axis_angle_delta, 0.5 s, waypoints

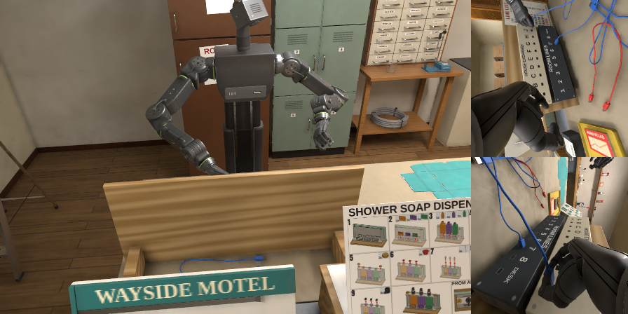R 660 -135 194, 73 0 -68, 0 100 0, 4, tips 15 27 91, 15 50 92, 5 38 52, -9 36 47, -18 35 42. L 470 306 247, 56 46 -68, -64 77 0, 16, tips 14 -20 91, 14 -60 91, 6 -36 62, -8 -34 55, -18 -33 50. Base. Camera 1678 -137 1019, -84 4 -54, 7 100 -4

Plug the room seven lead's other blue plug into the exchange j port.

right position: 0.3 0.0 0.0; rotation: 0.45 0.88 -0.16 0.5; gripper: 0.0; thumb: 0.1 1.0 -0.5; index: 0.2 -1.0 -0.6; middle: 0.0 0.0 0.0; ring: 0.0 0.0 0.0; little: 0.1 -0.1 0.1
left position: -0.1 0.0 0.0; gripper: 1.6; thumb: 0.0 0.0 0.0; index: 0.0 -0.1 0.0; middle: 0.0 0.0 0.0; ring: 0.0 0.0 -0.1; little: 0.0 0.0 -0.1
base: 0.0 0.0 0.0
